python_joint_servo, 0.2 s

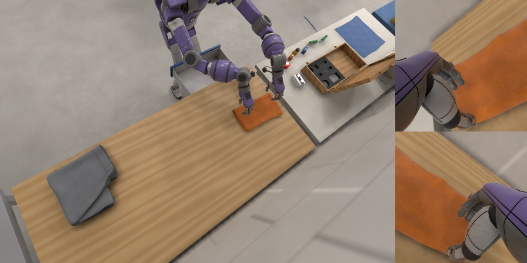R joints 100 11 -55 60 30 -75 43, 720 -65 887, 2 0 -100, 100 -7 2, 55, tips 15 12 124, 21 82 125, 3 82 125, -12 83 122. L joints 103 21 -61 56 47 -64 27, 740 146 886, 2 0 -100, -100 7 -2, 55, tips 15 -12 124, 21 -82 125, 4 -82 125, -12 -82 122. Torso joints 363. Base. Camera 911 -677 1868, -20 27 -94, 55 83 12
right.servo_j([1.737, 0.194, -0.956, 1.055, 0.523, -1.310, 0.749])
right.gripper.move(0.055)
right.move_thumb(0.015, 0.012, 0.124)
right.move_index(0.021, 0.082, 0.125)
right.move_middle(0.003, 0.082, 0.125)
right.move_ring(-0.012, 0.083, 0.122)
left.servo_j([1.805, 0.373, -1.059, 0.979, 0.821, -1.115, 0.469])
left.gripper.move(0.055)
left.move_thumb(0.015, -0.012, 0.124)
left.move_index(0.021, -0.082, 0.125)
left.move_middle(0.004, -0.082, 0.125)
left.move_ring(-0.012, -0.082, 0.122)
torso.move(0.363)
base.move(0.000, 0.000, 0.000)

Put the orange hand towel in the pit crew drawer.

right.servo_j([1.715, 0.189, -0.965, 1.043, 0.489, -1.269, 0.770])
right.gripper.move(0.056)
right.move_thumb(0.015, 0.011, 0.124)
right.move_middle(0.004, 0.082, 0.125)
left.servo_j([1.784, 0.362, -1.062, 0.964, 0.803, -1.064, 0.462])
left.gripper.move(0.056)
left.move_thumb(0.015, -0.011, 0.124)
left.move_ring(-0.012, -0.083, 0.122)
